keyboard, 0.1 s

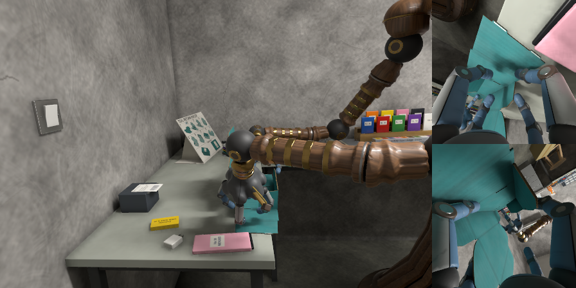R 145 349 1091, -15 35 -92, 19 -91 -37, 150, tips 0 -81 179, 89 0 179, 0 88 179, -89 0 179. L 66 390 809, 5 85 53, -33 52 -79, 72, tips 0 45 179, 45 0 179, 0 -46 179, -45 2 179. Base. Camera 1236, -2 21 98, 100 8 0

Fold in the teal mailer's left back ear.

R> z44 thumb 0 -1 -1 index 0 0 -1 L> d10 f1 e2 j2
